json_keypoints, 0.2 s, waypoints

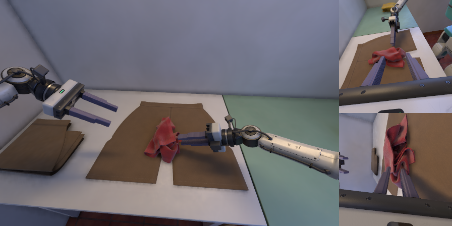R 477 -36 869, 17 89 -42, -8 -42 -91, 29. L 461 229 1027, -1 -86 -50, -100 1 0, 60. Base. Head 3 45. Camera 151 4 1361, 71 4 -71, 5 -100 0
{"right": {"points": [456.5, -142.4, 919.9, 479.1, -25.5, 891.3, 475.3, -45.8, 847.0]}, "left": {"points": [462.5, 332.4, 1087.0, 421.4, 229.1, 1026.6, 501.2, 228.1, 1026.8]}, "base": [0.0, 0.0, 0.000], "head": [0.052, 0.787]}

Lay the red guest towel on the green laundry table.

{"right": {"points": [458.6, -133.0, 920.0, 481.2, -16.1, 891.4, 477.4, -36.4, 847.1]}, "left": {"points": [462.6, 332.3, 1087.0, 421.6, 229.0, 1026.6, 501.3, 228.1, 1026.8]}, "base": [0.1, 0.0, 0.000], "head": [0.053, 0.788]}
